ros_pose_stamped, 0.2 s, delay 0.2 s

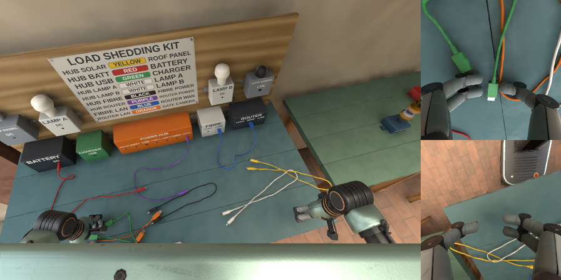R 264 -339 78, 0 0 -100, 0 100 0, 37, tips 0 -27 130, 12 26 131, -12 26 131. L 212 405 0, 0 0 -100, -100 -4 0, 24, tips 0 21 128, 12 -20 131, -12 -20 131. Base. Head 0 58. Camera 117 -1 817, 52 0 -85, 0 -100 0
right_pose: {position: {x: 0.2644, y: -0.3389, z: 0.0782}, orientation: {x: -0.002, y: 1.000, z: 0.002, w: 0.002}}
right_gripper: {position: 0.0366}
right_thumb: {thumb_x: 0.0000, thumb_y: -0.0275, thumb_z: 0.1295}
right_index: {index_x: 0.0115, index_y: 0.0261, index_z: 0.1305}
right_middle: {middle_x: -0.0115, middle_y: 0.0264, middle_z: 0.1306}
left_pose: {position: {x: 0.2120, y: 0.4048, z: 0.0000}, orientation: {x: 0.722, y: -0.692, z: -0.001, w: 0.001}}
left_gripper: {position: 0.0242}
left_thumb: {thumb_x: 0.0000, thumb_y: 0.0211, thumb_z: 0.1283}
left_index: {index_x: 0.0115, index_y: -0.0205, index_z: 0.1306}
left_middle: {middle_x: -0.0115, middle_y: -0.0200, middle_z: 0.1309}
base: {forward: 0.0000, left: 0.0000, turn_left: 0.000}
head: {pan: 0.001, tilt: 1.020}

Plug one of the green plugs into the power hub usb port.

right_pose: {position: {x: 0.2652, y: -0.3384, z: 0.0781}, orientation: {x: -0.002, y: 1.000, z: 0.001, w: 0.002}}
right_gripper: {position: 0.0363}
right_thumb: {thumb_x: 0.0000, thumb_y: -0.0273, thumb_z: 0.1295}
right_index: {index_x: 0.0115, index_y: 0.0260, index_z: 0.1306}
right_middle: {middle_x: -0.0115, middle_y: 0.0269, middle_z: 0.1305}
left_pose: {position: {x: 0.2141, y: 0.4055, z: -0.0030}, orientation: {x: 0.722, y: -0.691, z: 0.001, w: -0.001}}
left_gripper: {position: 0.0182}
left_thumb: {thumb_x: 0.0000, thumb_y: 0.0231, thumb_z: 0.1293}
left_index: {index_x: 0.0115, index_y: -0.0120, index_z: 0.1306}
left_middle: {middle_x: -0.0115, middle_y: -0.0115, middle_z: 0.1308}
base: {forward: 0.0000, left: 0.0002, turn_left: 0.000}
head: {pan: -0.001, tilt: 1.018}
